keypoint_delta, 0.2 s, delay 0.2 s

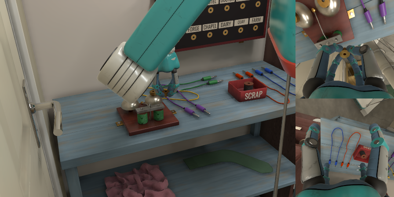R 510 343 961, 0 100 0, -98 0 22, 126, tips 0 -73 123, 72 0 123, 0 72 123, -72 0 123. L 32 408 838, 0 100 -1, 73 0 68, 17, tips 0 15 122, 15 0 122, 0 -16 122, -15 0 122. Base. Camera 1324, -2 45 89, 100 5 0

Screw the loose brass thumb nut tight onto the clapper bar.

R500500500 L451502504485501492515501506t500484491i478500487m500522487r523500486 B500500500
